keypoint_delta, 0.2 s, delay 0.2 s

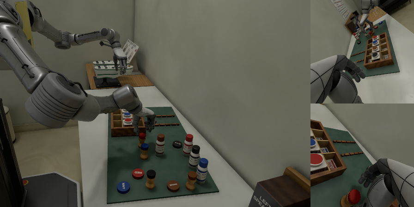R -16 536 831, 0 100 0, 76 0 65, 50, tips 13 18 134, 25 84 135, 7 83 135, -11 44 71. L -210 425 1369, 0 100 0, -64 0 77, 60, tips 12 -13 134, 26 -89 136, 7 -89 135, -11 -44 71. Base. Camera 636, 3 43 90, 100 -7 0

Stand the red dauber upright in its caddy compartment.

R498523500512501510489501490t502507500i500491500m500491500r500500500 L500500500497500504503500497t500500500i500500500m500500500r500500500 B500500500
